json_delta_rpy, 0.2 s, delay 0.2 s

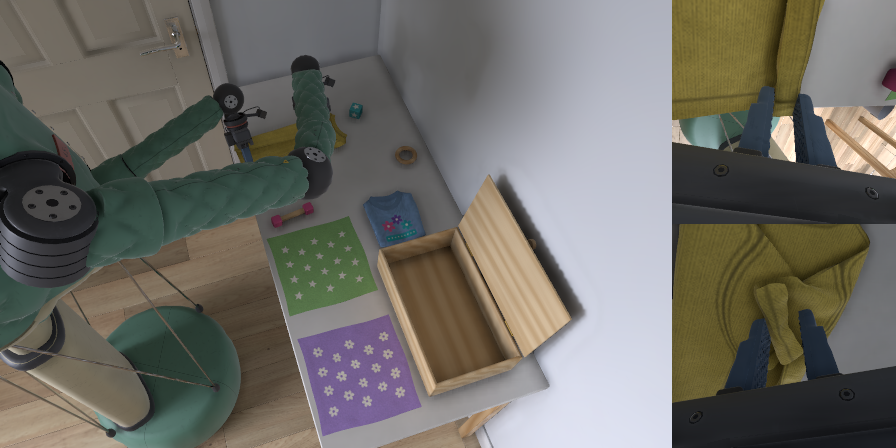R 813 110 825, -7 -26 -96, 34 -91 23, 26. L 579 131 817, -13 -52 -85, -20 -82 53, 18. Base. Camera 182 -830 2155, 31 41 -86, 79 -61 -1

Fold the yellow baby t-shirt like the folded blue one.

{"right": {"position": {"x": -0.1, "y": -1.4, "z": -1.1}, "rotation": {"roll": 4.3, "pitch": -0.2, "yaw": -0.2}, "grip": 0.41}, "left": {"position": {"x": -0.4, "y": -1.8, "z": 0.2}, "rotation": {"roll": 6.9, "pitch": -1.7, "yaw": -0.1}, "grip": 0.38}}
